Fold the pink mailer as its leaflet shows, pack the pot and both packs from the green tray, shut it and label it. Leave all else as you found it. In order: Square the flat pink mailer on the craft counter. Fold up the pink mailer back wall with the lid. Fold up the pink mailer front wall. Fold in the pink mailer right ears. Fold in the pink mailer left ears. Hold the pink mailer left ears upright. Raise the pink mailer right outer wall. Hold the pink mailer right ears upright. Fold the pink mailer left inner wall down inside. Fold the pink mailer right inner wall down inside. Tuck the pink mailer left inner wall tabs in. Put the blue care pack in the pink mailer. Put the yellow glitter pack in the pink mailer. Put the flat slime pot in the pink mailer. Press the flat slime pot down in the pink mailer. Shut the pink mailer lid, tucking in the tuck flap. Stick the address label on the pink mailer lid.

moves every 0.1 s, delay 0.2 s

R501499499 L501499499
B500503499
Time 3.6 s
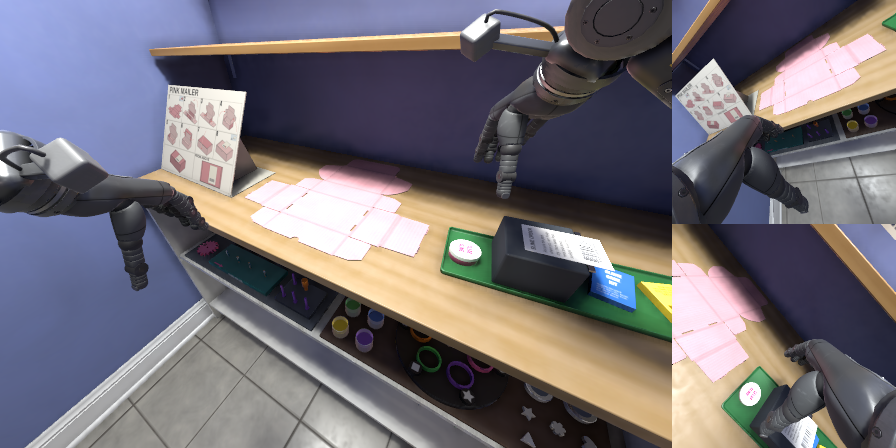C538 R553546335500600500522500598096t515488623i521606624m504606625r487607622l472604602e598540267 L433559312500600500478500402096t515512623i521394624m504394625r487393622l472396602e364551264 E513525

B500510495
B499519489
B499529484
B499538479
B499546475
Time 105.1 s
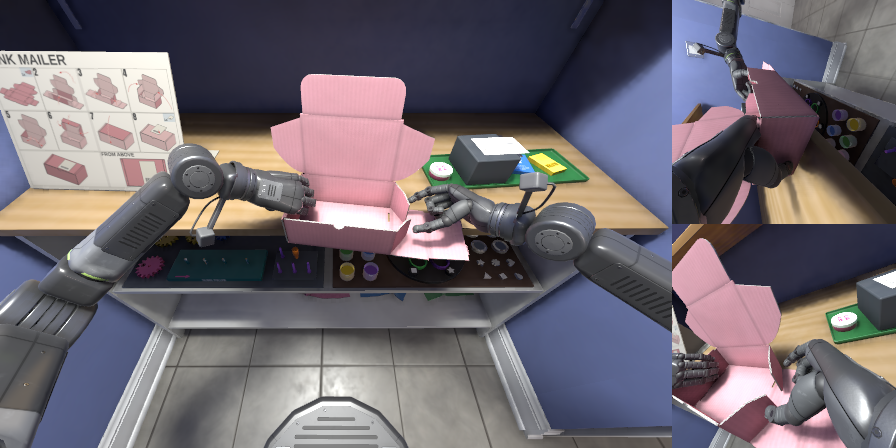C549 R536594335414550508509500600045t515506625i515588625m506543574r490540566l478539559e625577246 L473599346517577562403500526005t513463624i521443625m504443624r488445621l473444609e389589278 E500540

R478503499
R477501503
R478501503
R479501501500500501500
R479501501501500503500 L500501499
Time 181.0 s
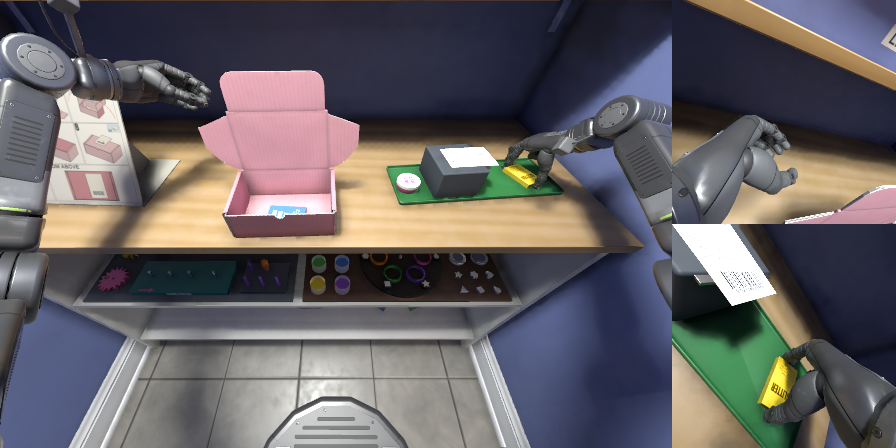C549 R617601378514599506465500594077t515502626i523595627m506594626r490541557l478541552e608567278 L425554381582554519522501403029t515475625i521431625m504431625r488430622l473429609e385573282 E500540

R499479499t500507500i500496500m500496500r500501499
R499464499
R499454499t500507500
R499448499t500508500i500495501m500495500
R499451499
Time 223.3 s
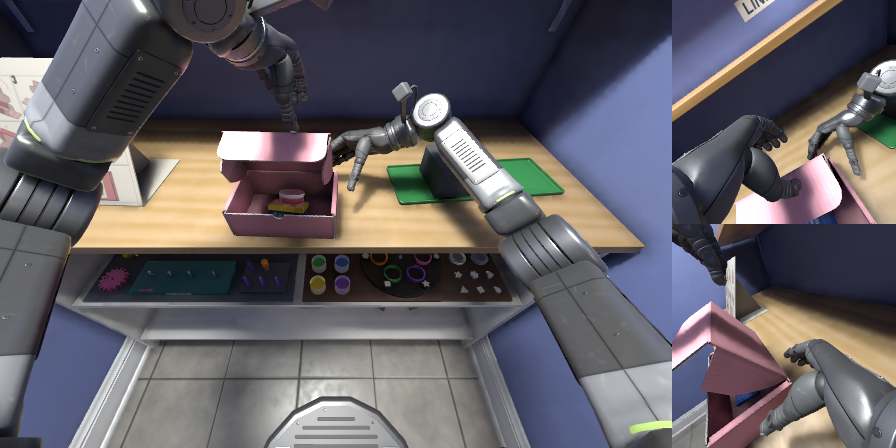C549 R492587357440562449437504578096t515490624i521604625m504605625r488605622l472603603e573579297 L479549348515597517491518402059t515490624i521416625m504416625r487415622l473413610e406552298 E500540

Rt500501501i500498501m501500500 L502519490
R499500497t500506502i500498501m500498501r500495500l500496502 L501521493
Rt500496499i500502499m500498500r500499500l500499500 L500521492
Rt500497499m500498500r500501500 L500519491e492510495
Ri500502499l500502499 L500517490
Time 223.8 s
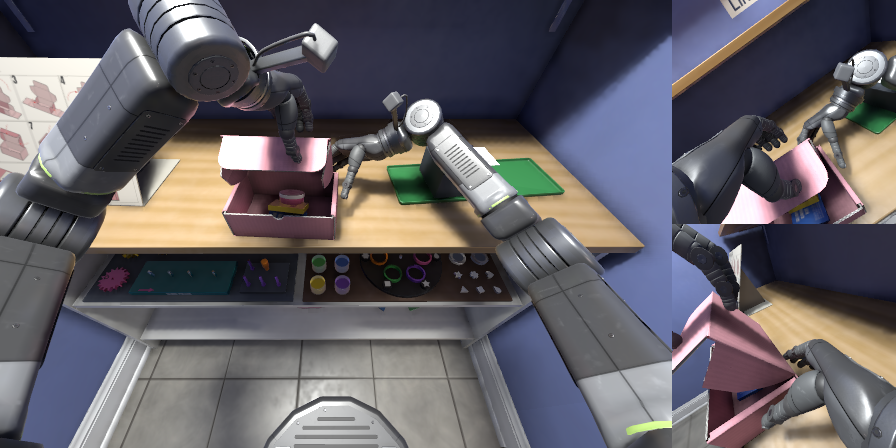C549 R491589355444564447434504575089t515497626i521600626m504602626r488599622l472599605e572579297 L480559343516597517487519403059t515491624i521416625m504416625r487415622l473413610e403559297 E500540

R500499499i500505498 L500517491502500500500t500497500i500503500m500503500r500503500l500501500
Ri500506498 L499516490511499498500t500493500m500501500l500503500
Ri500507497 L498512488521498497500t500491500i500504500m500502500r500506500l500506500
Ri500502499 L497510485527498496500t500491500i500503500m500502500r500505500l500506500
Rl500499501 L498510485528498495500t500493500i500504500m500503500r500505500l500505499
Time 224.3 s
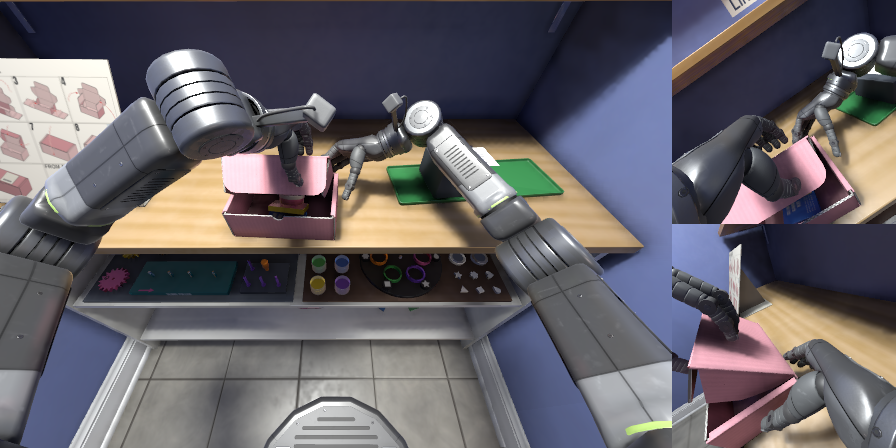C549 R491589355444564447434504575093t515493624i521601626m504601626r488602622l472601604e572579297 L479568339518593531489534406052t515486624i521419625m504418625r487419622l473417610e397567293 E500540

Ri500501500 L498514487530501494500t500495500i500504500m500504500r500505500l500504499
Ri501505499l499500500 L499518490530504493500t500495499i500504499m500504499r500502500l500504500e476538467
Rl500501500 L498519491526506494500t500495499i500504499m500504499l499504500e476534465
Ri500501499e501497501 L499517492519506495500t500494499r500501500e482526469
Ri500498500 L500515493509504498500i500504500
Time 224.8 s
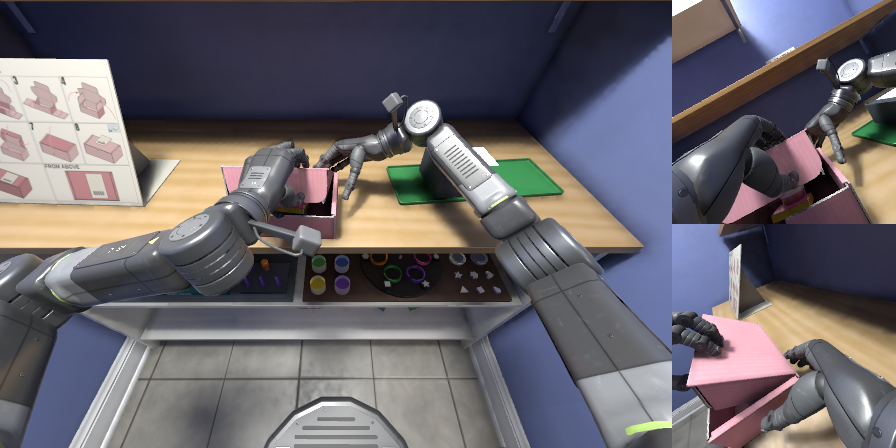C549 R491589355444564447434504575095t515493624i521603625m504601626r488602622l472600605e572579297 L478574335529565570493575434043t515480624i521423625m504423625r487423622l473425609e386583279 E500540

L500513493499501501500t500493499m500503500l500501500
Ri500498500 L501511495489499503500t500496500i500504500r500502500
Ri500498501 L502510496483497505500t500496500i499505500m500504500l500502500
L502505498487497504500l500502500
Ri500497501 Li500504500m500504500r500501500l500503500
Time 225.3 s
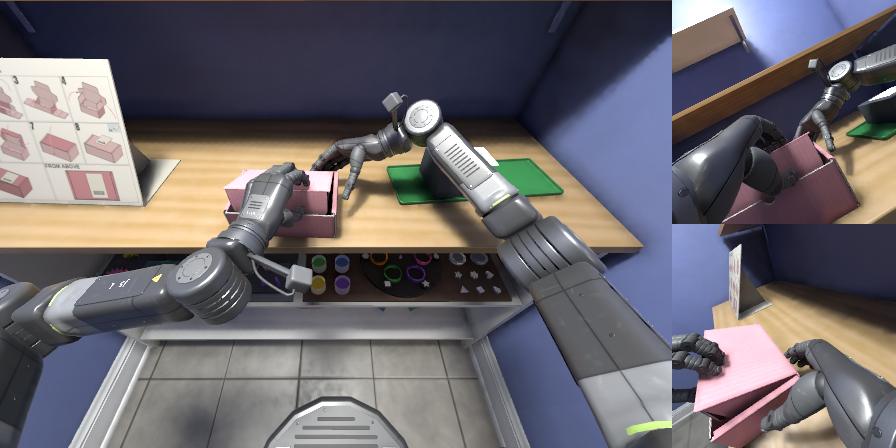C549 R491589355444564447434504575094t515493624i521603625m504601626r488602622l472601604e572578298 L478581332529569567491571430034t516474624i521426625m504425625r487425622l472427609e385586277 E500540

L500501499498500501500t500499500i500504500m500505500r500501500l500503500
Lr500501500l500503500
Li500504499m500505499r500501500
hold
Ri501498501 L500501499498500500500t499499500i500504499m501505499r500501500l500502500
L499502498495500501500i500503500r500501500
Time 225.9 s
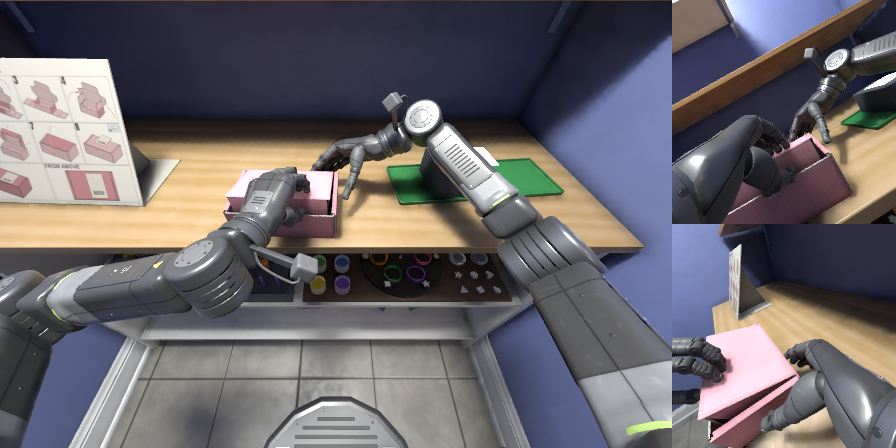C549 R491589355444564447434504575094t515493624i521601625m504601626r488602622l472601604e572578298 L478581331527573563490567426027t516471623i521430625m504428625r487427622l472431609e387585279 E500540

L499502497492500502500i500501500m500502500l500501500
L499503496491500503500t500501500i500499500m499500500r500499500l500499500e501490506
Ri500499500 L498503495491499503500m499500500l500498500e501490506
L498503496491499502500t500505501i500498500m500500499r500498500l500497500e501492505
L498503496491500502500t499505501i499500500r500499500l500499500
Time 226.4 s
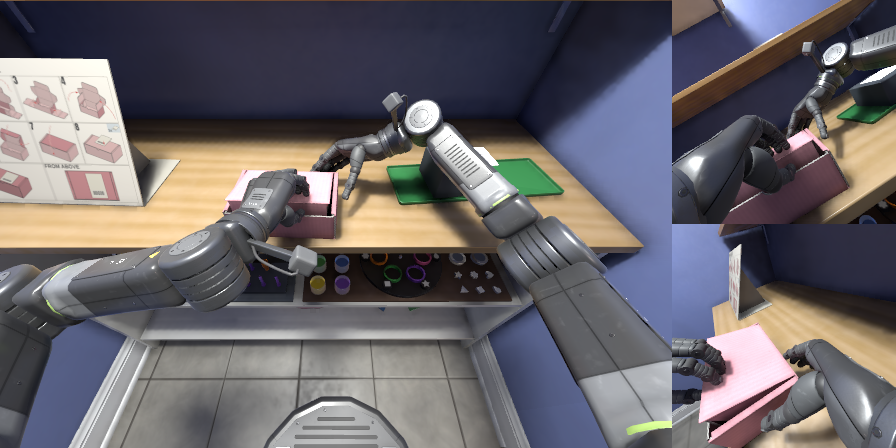C549 R491589355444564447434504575093t515493624i522600626m504601626r488602622l472601604e572578298 L478582330525580555488559420025t516468623i521430625m504426626r487427622l472432609e387581281 E500540

Ri499501500 L498504496491500503500t499506501i500499500r500499500l500499500
Ri499502500 L498504496491500503500t498513502i500495500m499497500r500495500l500495500
L498504496491499503500t497526502i500489500m499490500r500490500l500486500
L496506496492500502500t496538502i500484500m500485500r500486500l500481500
L492511497t495544500i500486501m500481500r500487500l501487500
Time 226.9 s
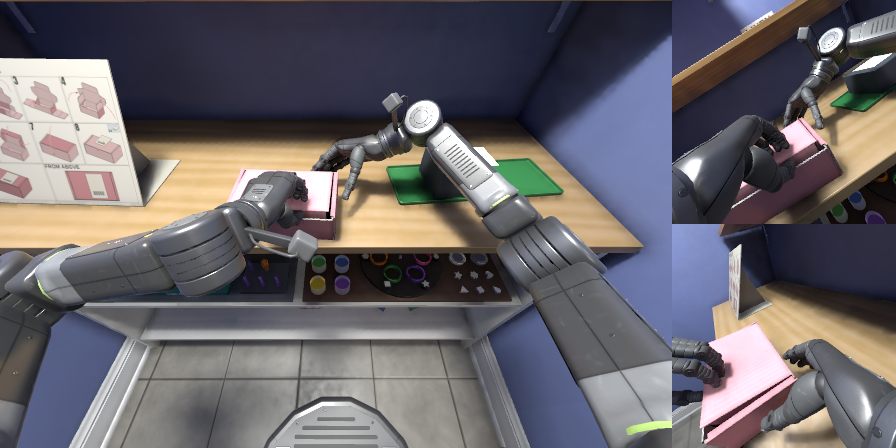C549 R491589355444564447434504575094t515493624i521601626m504601626r488602622l472601604e572578298 L477583328521588542487546412026t518466621i521427625m504424625r487423622l472427609e388578283 E500540

L488517499t493543497i500491500m501483499r500493500
L485522500t490539495m500486500l500497499
L486524500t487539494r499498500
L488524500t483542492
Lt485524498m499504501
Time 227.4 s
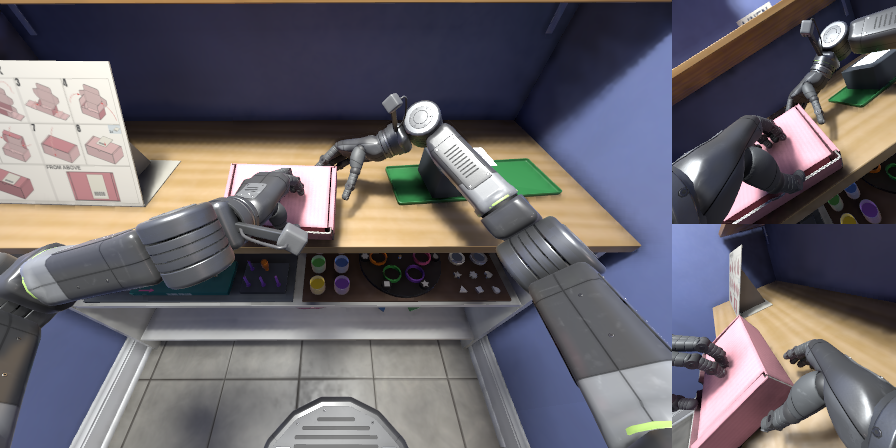C549 R491589356444564448434504575094t515493624i521601626m504601626r488602622l472601604e571578299 L473584328522589541486544411061t527483624i521410625m505402624r490409621l473410609e383578281 E500540

Lt485517499m498507501
R498499501 Lt485515500r498502501
Lt485517501
hold
L495519503
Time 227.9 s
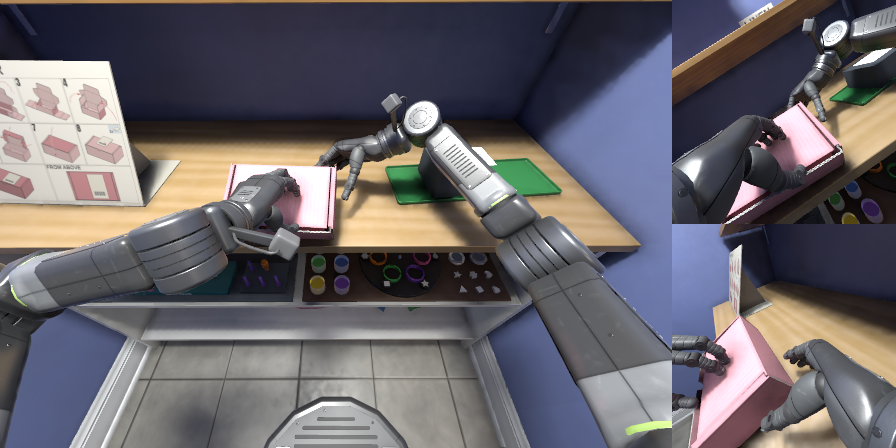C549 R491589356444564447434504575094t515493624i521601626m504601626r488602622l472601604e571578299 L472584327522589541486544411056t530476623i521410625m505400624r489405621l472408608e382578280 E500540

L498514503496499501500
L500508504495500500500
L500506508490500501500
L500505512484500502500m500507501
L499506514481500502500e508487512
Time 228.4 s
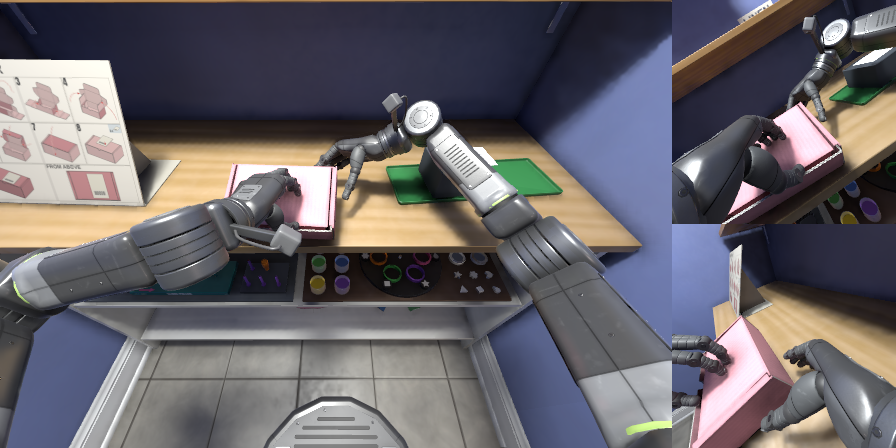C549 R491589355444564447434504575094t515493624i521601626m504601626r488602622l472601604e572578298 L473584328523590538487541410056t526477624i521410625m504402624r488407621l472408608e384577281 E500540

L499507513480501502500m500506501e509488511
L499508510483501501500t492511501i500502501m500501501e507493508
L500508507487501501500t493506500i500504500m500500501
L500507503t495507500i500503500
Lt494510500i500501500m500499500
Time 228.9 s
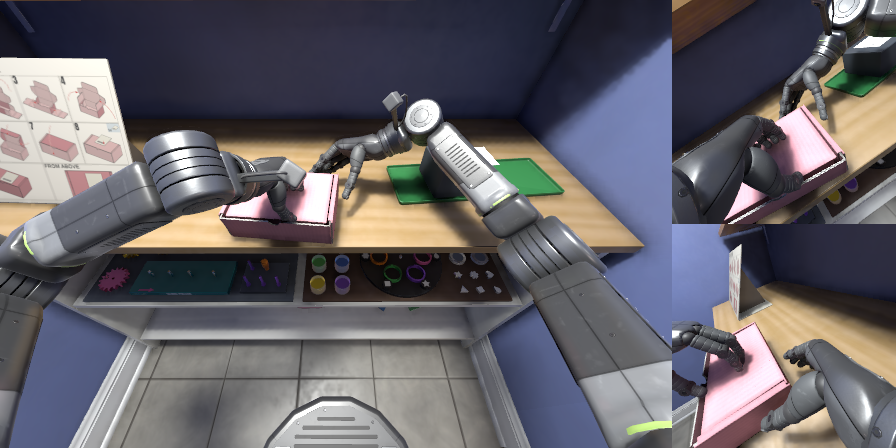C549 R491589355444564447434504575094t515493624i521601626m504601626r488602622l472601604e572578298 L474584333521597510486513402059t521483625i521411626m504408625r488410622l472408608e389571286 E500540

Li500498500
Lt496510500
Lt496511500
R508495497500503501500t500497499i500503499m500504500r500503500l500502499 L500505500496500501500i500499500
R522486492499508502500 L500502501490500501500t496511500
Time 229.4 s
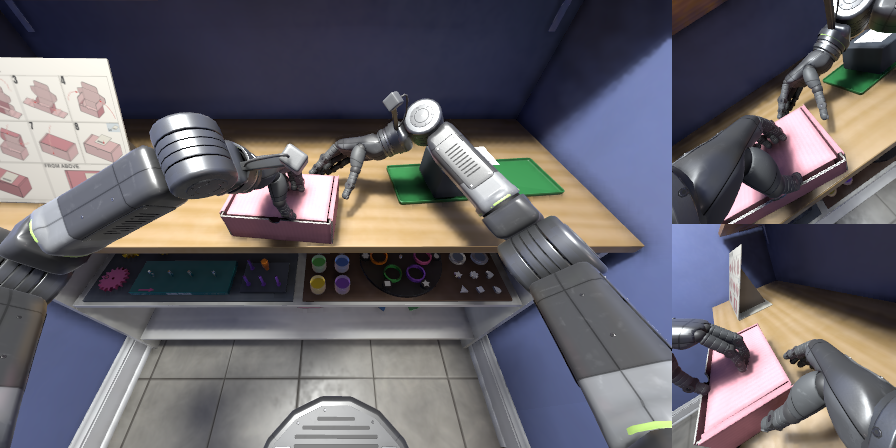C549 R491589355444564447434504575094t515493624i521601626m504601626r488602622l472601604e572578298 L474584334520598507486510402059t519484624i521412625m504408625r488410622l472408608e389571287 E500540

R537480489502512501500t500500501i501500500m500499500r500499500l500499500 L500499501486500501500
R545480488507514499500i500499500m500498500r500498500l500498501 L500497502484500502500t498509500
R548481489513514497500t500507501i500497500m500496500r500496500 L500493501486500502500
R549484489516514495500m500496500r500496500e551494466 L500486501491500501500t499503500i500499500m499503501
R550484490518514494500t500506500i500496499m500491500r500491500l500496502e549491463 L499480501496501500500t500499500i500501500m499502501r500501500l500501500
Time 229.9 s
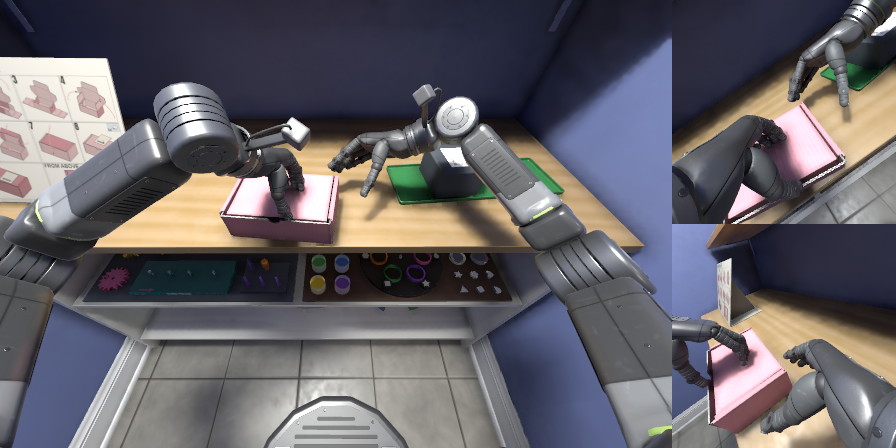C549 R506582351436567462448498585094t515492624i521599626m504602626r488602622l472601604e593579287 L474582334518598490486493401070t515494625i521411625m505407624r488409622l472408608e394567291 E500540

R553484489519515494500t500504500i500496499m500496500r500496500l500495503e546490459 L496477501499503500500t500494500i500503500m500502500
R554486490519515494500t500509500i500496498m500493500r500493500l500495503e542491456 L492482503501508500500t500486500i500507500m500503500r500505500l500504501
R555488491518514494500t500505500i500493499l500493503 L487488506503514501500t500498500i500504500m500505500l500504501
R554492493518512494500t500509500i500491500m500490500r500491500l500490503 L484493508504518501500t500497500i500505500m500510500r500505500l500507501
R554494495520509494500t500504500i500496500m500490500r500490500l500491502 L482495508505520501500t500502500i500501500m500502500r500505500l500505500
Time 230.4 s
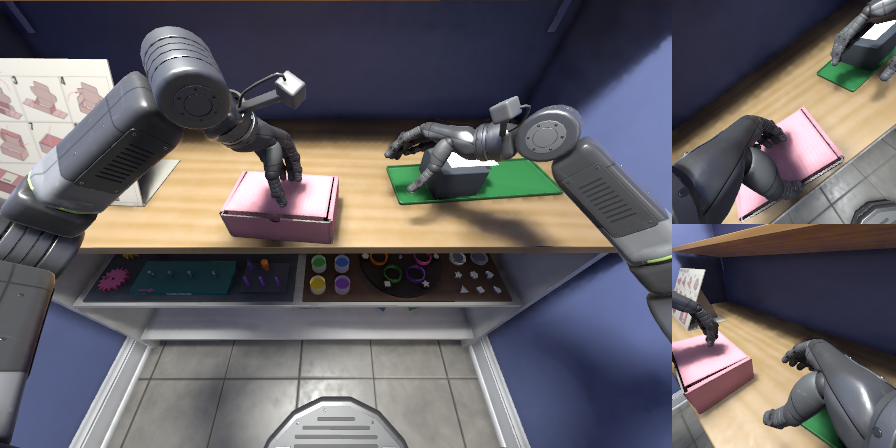C549 R533575349439579504471473592075t515503625i521592626m504593626r488593622l472596607e616574266 L471574335516597484478488403059t515487625i521416625m504410625r488412622l473411609e394562292 E500540

R550497496521503493500t500504500i500496500m500495500r500496500l500493501 L482496508505520501500t500492499i500504500r500505500
R544501497521496492500t500504500i500497500m500496500r500496500 L483497507505518501500t500500499i500502500m500502500r500502500
R541503499522491491500t500499500i500501500m500499500 L485498507504517501500t500496500i500507500m500510500r500505500l500505500
R540505502522490490500t500507500i500497500m500496500e503514479 L485497507504516501500t500497500i500511500m500512500r500510500l500511500
R540506503522490490500t500502500i500498500m500498500e494533488 L486497507504516502500t500491500i500505500m500512500r500511500
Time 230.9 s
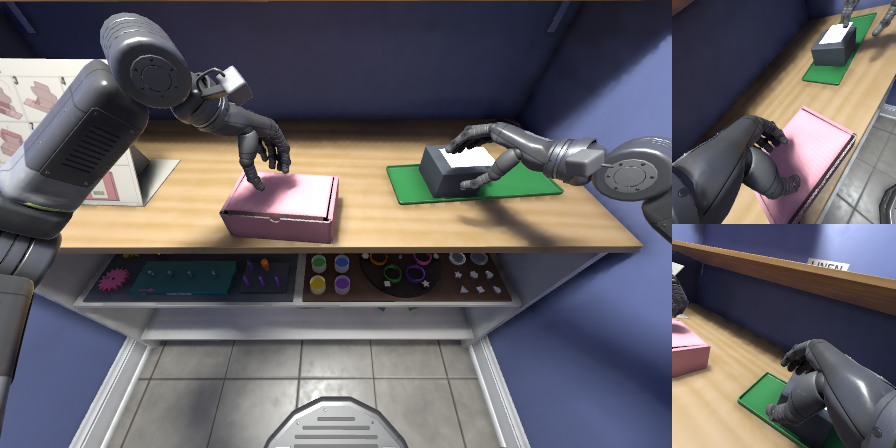C549 R559573348449578536471445578058t515510624i521583626m504583626r488584622l472585609e627570244 L463572340509599488447495415052t515485624i521420625m504416625r488419622l473417609e389564288 E500540

R539507503522487491500t500504500i500496500m500497500r500497500l500497500e486546499 L484497507504517502500t500489500i500506500m500512500r500512500l500510500
R538506503523484491500t500503500r500494500l500494500 L483496507504519501500t500490500i500506500m500506500r500506500l500505500
R531506505523481491500t501511499i500495499m500496499 L482497507504520501500t500491500i500512500m500506500r500505500l500505500
R524504507523478492500t500504500i500495500m500496500 L481496508505520501500t500495500i500506500m500506500r500505500l500505500
R518503507522477492500t500504500i500495500m500495500r500496500l500496500 L481496508505520502500t500497500i500506500r500505500l500505500
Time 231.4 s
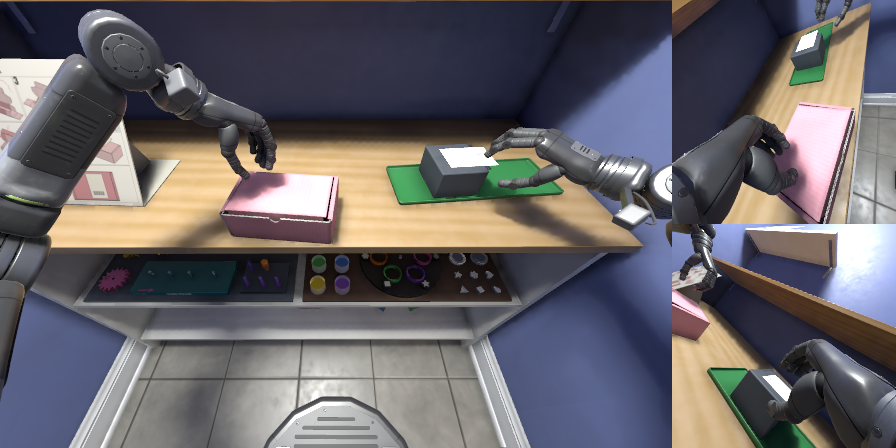C549 R580576350451568555447427543050t515514625i521580626m504580626r488579622l472580609e620588245 L455570344504600493424498436026t515473624i521432626m504433626r488433622l473431609e387564287 E500540

R515503507523477491500t499501500i500496500m500495500 L481497508505520502500t500497500i500506500m500506500r500506500l500505500
R509501505517483493500t500507499m500498499 L486497505504515501500t500496500m500506500r500506500l500505500
R503499502t500501500m500498500 Lt500496500i500505500m500506500r500506500l500505500
R500498499502498498500t500506499i500496500m500498500 Lt500496500l500504500
Rt501512498i500492499m500495500 Lt499496500
